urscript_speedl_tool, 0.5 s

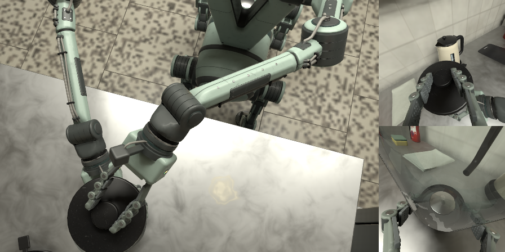R -162 912 15, 30 54 -79, -94 0 -35, 101. L -149 671 31, -57 51 -65, -76 -1 66, 49. Camera 1832, 0 96 27, 100 0 0

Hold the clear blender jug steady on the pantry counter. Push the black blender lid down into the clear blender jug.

speedl(in_tool([0.000, 0.000, 0.000, 0.00, 0.00, 0.00]), a=5) # right
rq_move(46) # right
speedl(in_tool([0.004, -0.004, 0.020, 0.00, 0.00, 0.00]), a=5) # left
rq_move(168) # left
